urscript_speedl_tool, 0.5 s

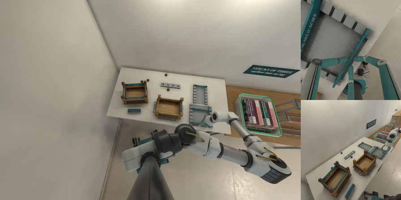R 487 1089 204, -1 100 0, -15 0 -99, 21, tips 0 -17 199, 15 9 200, -14 9 200. Base. Camera 1133, -1 92 39, 100 1 0

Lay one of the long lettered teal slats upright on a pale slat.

speedl(in_tool([-0.001, -0.003, 0.003, 0.00, 0.00, 0.00]), a=5)
rq_move(223)
set_thumb([0.000, 0.000, 0.000])
set_index([0.000, 0.000, 0.000])
set_middle([0.000, 0.000, 0.000])
set_base([0.000, 0.000, 0.000])
